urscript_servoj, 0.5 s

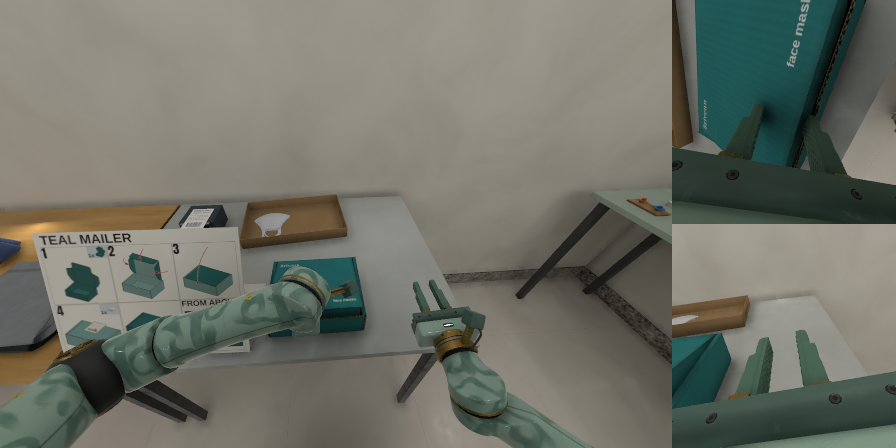R joints -18 39 -23 133 -48 -57 94, 420 -281 894, 99 -15 -9, -14 -98 12, 26. L joints 62 12 -78 111 72 -123 29, 447 -17 863, 46 -7 -89, -88 12 -46, 43. Torso joints 293. Base. Head -12 40. Camera 167 -18 1338, 75 -16 -64, -21 -98 0
servoj([-0.3078, 0.6836, -0.3957, 2.3181, -0.8305, -1.0003, 1.6375]) # right
rq_move(194) # right
servoj([1.0834, 0.2141, -1.3532, 1.9368, 1.2507, -2.1485, 0.5058]) # left
rq_move(154) # left
set_torso([0.293])
set_base([0.000, 0.000, 0.0000])
set_head([-0.2090, 0.6981])

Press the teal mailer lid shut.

servoj([1.1830, 0.1189, -1.2582, 1.5526, 1.8139, -2.2081, 0.3640]) # left
rq_move(164) # left
set_base([0.000, 0.000, 0.0004])
